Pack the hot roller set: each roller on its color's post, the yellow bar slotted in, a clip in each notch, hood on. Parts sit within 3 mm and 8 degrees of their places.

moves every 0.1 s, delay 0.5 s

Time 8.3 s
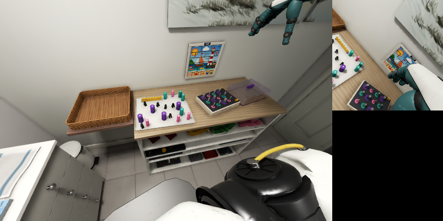C548 R585535368500600500452500588096t515488623i521606624m504606625r487607622l472604602e606532283 E472546

Rr500499500
Ri501500500m501500500r500480501l501492504
Ri502500500m502500500r501448487l503463506
Rr502437457l507439486
Ri502500500r502456447l507444457
Rr502484459l505472452
Rr501498486l501496470
Rr500500498l500501493
Rr500500498l500500498
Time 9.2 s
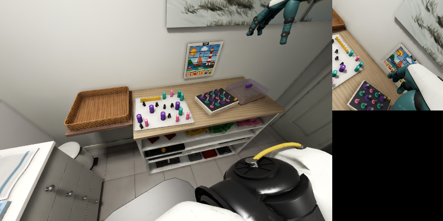C548 R584535368500600500452500588096t515488623i523605624m506606625r488556609l474567608e606532283 E471546

R498500501r500501496l500500498
R497504503499500499500l500500498
R495511507
R492518511498499498500
R489525515498499498500
R487532518497499497500
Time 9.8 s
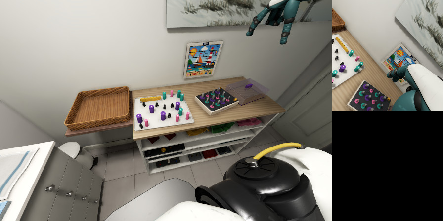C548 R584535368500600500452500588096t515488623i524605624m506606625r490540569l479539561e606532283 E471546

R483538519497499497500
R480544520497498496500
R477548520498498496500
R474552519498498496500
R470556518498497496500
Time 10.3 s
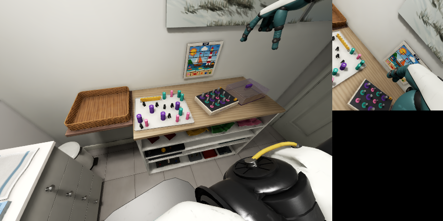C548 R582543373502600497451504587096t515488623i524605624m506606625r490540566l479539560e605538289 E471546

R467557515499497497500
R464557512499497497500
R461557508500497498500
R457558506
R458556501501498500500
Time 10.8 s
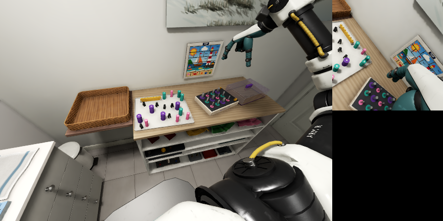C548 R572567382509599492449511585096t515488623i524605624m506606625r490540566l479539560e602556300 E471546

R457551497
R457547493502499501500
R458543490503500502500
R460538488503500503500
R463533486503500504500
